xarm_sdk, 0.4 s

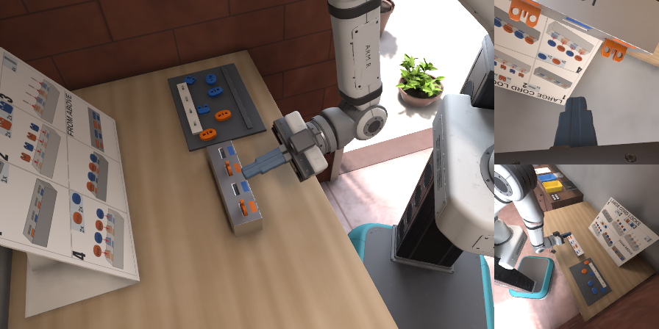R 139 -450 122, 64 -76 -13, 65 62 -44, 0. Base. Camera 542 -318 664, -60 -20 -78, -26 97 -5
arm.set_servo_cartesian([139.1, -449.8, 122.0, -106.8, 62.7, -154.9])
arm.set_gripper_position(0)
base.move(0.0, 0.0, 0.0)

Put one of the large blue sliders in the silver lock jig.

arm.set_servo_cartesian([115.6, -471.7, 135.4, -106.6, 26.5, -140.0])
base.move(0.3, 0.0, 0.0)
